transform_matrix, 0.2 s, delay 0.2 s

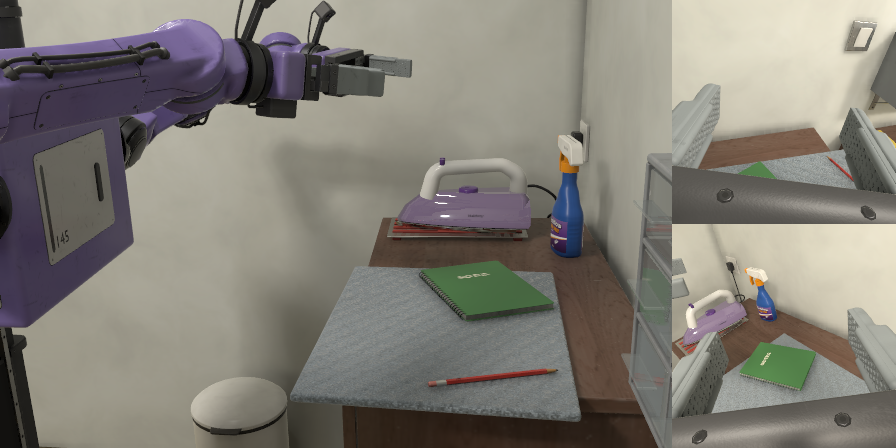R 519 -55 402, 67 72 -17, 73 -68 2, 94. L 549 255 379, 93 -36 -9, -37 -93 -4, 94. Camera 643 -947 499, -15 94 -29, 99 15 -4
right matrix: 0.101 0.734 0.671 0.519 0.134 -0.679 0.722 -0.055 0.986 0.017 -0.167 0.402; gripper: 0.094
left matrix: 0.066 -0.368 0.927 0.549 -0.074 -0.929 -0.363 0.255 0.995 -0.045 -0.089 0.379; gripper: 0.094

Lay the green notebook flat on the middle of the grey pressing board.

right matrix: 0.151 0.717 0.681 0.533 0.159 -0.698 0.699 -0.054 0.976 0.003 -0.220 0.384; gripper: 0.049
left matrix: 0.124 -0.363 0.924 0.559 -0.093 -0.931 -0.353 0.254 0.988 -0.042 -0.150 0.360; gripper: 0.060
